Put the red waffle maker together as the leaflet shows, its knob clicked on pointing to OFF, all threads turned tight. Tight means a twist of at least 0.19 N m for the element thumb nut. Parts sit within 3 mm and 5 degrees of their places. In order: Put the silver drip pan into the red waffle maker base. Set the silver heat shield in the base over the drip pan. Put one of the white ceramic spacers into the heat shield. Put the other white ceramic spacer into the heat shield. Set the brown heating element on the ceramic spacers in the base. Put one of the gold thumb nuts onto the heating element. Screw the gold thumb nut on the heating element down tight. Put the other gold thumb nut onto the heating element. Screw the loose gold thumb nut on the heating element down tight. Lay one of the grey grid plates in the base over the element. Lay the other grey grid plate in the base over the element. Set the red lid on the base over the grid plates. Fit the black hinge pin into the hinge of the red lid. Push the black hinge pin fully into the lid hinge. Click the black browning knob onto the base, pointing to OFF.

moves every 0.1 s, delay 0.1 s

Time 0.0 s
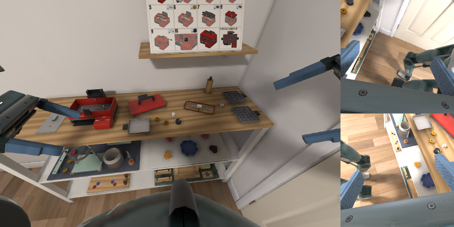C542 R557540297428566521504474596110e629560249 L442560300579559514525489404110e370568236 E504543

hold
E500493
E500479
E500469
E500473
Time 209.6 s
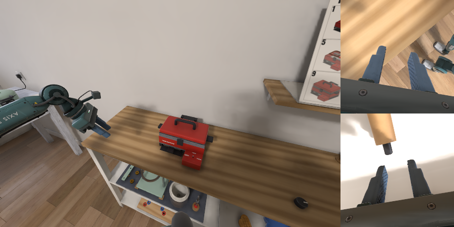C535 R695597326531517594405501531032e634547229 L437595349546588515530500405035e375555275 E504536

R501500502501501501500
R500499500
hold
R502502504
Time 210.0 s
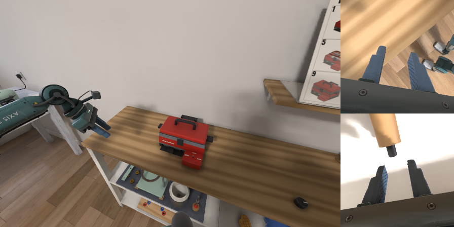C535 R697598328531514594405500532032e634550232 L437595349546588515530500405035e375555275 E504536

R506503511
R509505517
R510507519
R509507518
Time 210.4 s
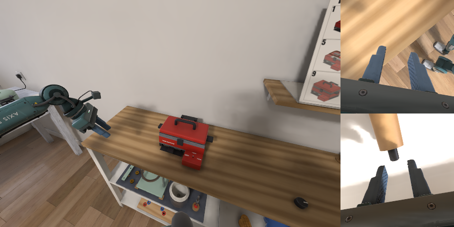C535 R699599332531514594405500532032e633554237 L437595348546588515530500405035e375555275 E504536

R506506516
R504505512
hold
hold
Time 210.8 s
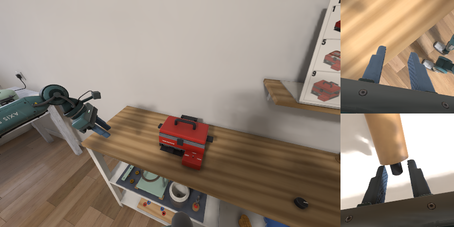C535 R702602338532514594405499532032e630561248 L437595348546588514530500405035e375555275 E504536

hold
hold
R500500500499500500468
hold
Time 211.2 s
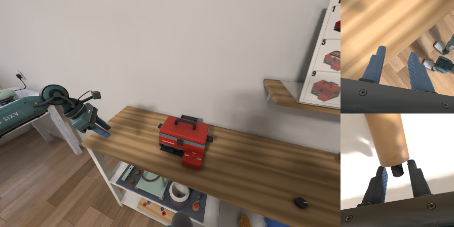C535 R702602339532514594405500532032e630561248 L437595348546588515530500405035e375555275 E504536

R500500500
hold
hold
hold
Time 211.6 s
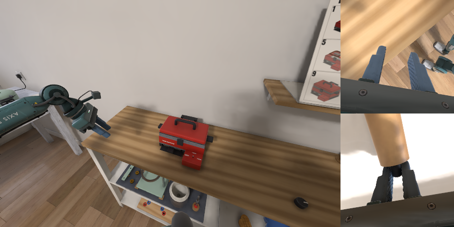C535 R702602339532514594405500532014e630561248 L437595348546588515530500405035e375555275 E504536

R500494500
R500480500
R500465500
R500458500
